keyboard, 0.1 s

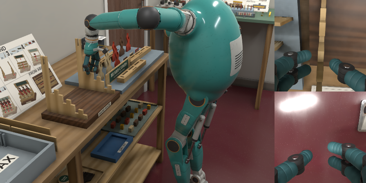R 532 1096 2103, 1 100 2, -54 2 -84, 21, tips 0 -20 146, 12 18 146, -12 18 146. L -225 595 1495, -12 99 8, -39 3 -92, 25, tips 0 22 145, 12 -20 147, -12 -20 147. Base. Camera 1586, 0 43 90, 100 1 0

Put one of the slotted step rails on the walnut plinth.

L> r19 z40 thumb 0 8 0 index 0 -8 0 middle 0 -8 0
